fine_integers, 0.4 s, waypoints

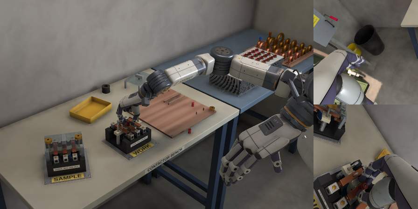R 717 -330 87, 3 -7 -100, 91 -41 6, 18, tips 15 30 125, 24 63 125, 6 64 125, -10 42 62, -21 39 57. L 527 337 390, 0 0 -100, -100 0 0, 96, tips 15 12 123, 21 -106 124, 4 -106 125, -13 -107 122, -28 -104 102. Base. Camera 836 896 904, -16 -84 -51, -99 17 3
71742,-33012,8729,25729,16646,-234,1809,1488,3030,12470,2382,6311,12549,597,6368,12532,-960,4155,6249,-2148,3927,5720,52663,33684,39003,22213,-22202,2,9600,1506,1202,12308,2108,-10566,12424,400,-10619,12530,-1252,-10691,12154,-2813,-10437,10222,0,0,0

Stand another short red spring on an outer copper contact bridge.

71326,-32975,12841,25879,16420,-248,2324,1489,2751,12468,2380,6610,12546,597,6566,12530,-1057,4148,6520,-2144,3881,5936,52665,33682,39004,22213,-22202,2,9600,1506,1202,12308,2108,-10566,12423,400,-10619,12530,-1252,-10691,12154,-2813,-10437,10222,-1,0,3
